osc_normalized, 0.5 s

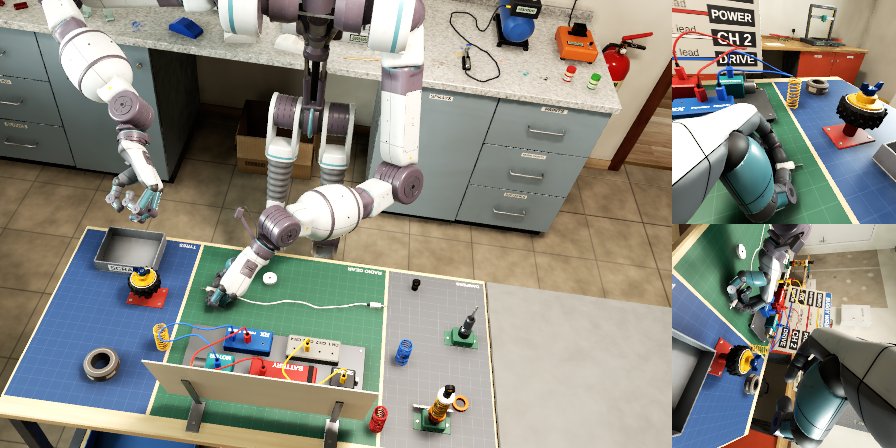R 571 -374 207, 72 -38 -58, 47 88 0, 12, tips 24 36 133, 26 81 135, 9 54 92. L 610 -165 -1, -2 -58 -81, -100 4 0, 0, tips 25 -41 133, 28 -69 136, 8 -54 87. Base. Camera 1475 116 1293, -67 0 -74, -10 99 10

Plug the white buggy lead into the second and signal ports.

[0.000, 0.000, 0.000, 0.000, 0.000, 0.000, 0.80, 0.000, 0.000, 0.000, 0.000, 0.000, 0.000, 0.000, 0.000, 0.000, 0.001, 0.005, 0.059, 0.000, 0.000, 0.000, 1.00, 0.000, 0.000, 0.000, 0.000, 0.000, 0.000, 0.000, -0.007, -0.026, 0.000, 0.000, 0.000]
